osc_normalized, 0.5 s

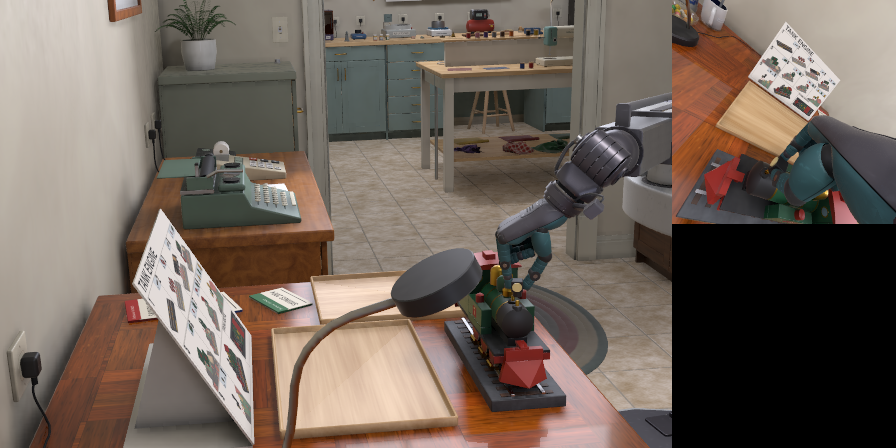R 644 466 186, 0 -7 -100, 93 -37 3, 0, tips 16 36 121, 16 63 122, 7 33 70, -8 29 64, -17 31 56. Base. Camera 1218 1713 659, -21 -94 -26, -97 23 -3

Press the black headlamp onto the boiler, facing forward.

[-0.004, -0.012, -0.033, 0.000, -0.002, 0.239, 1.00, -0.007, 0.001, 0.006, 0.000, 0.000, 0.000, 0.000, 0.000, 0.000, 0.000, 0.000, 0.000, 0.000, 0.000, 0.000, 0.000, 0.000, 0.000]
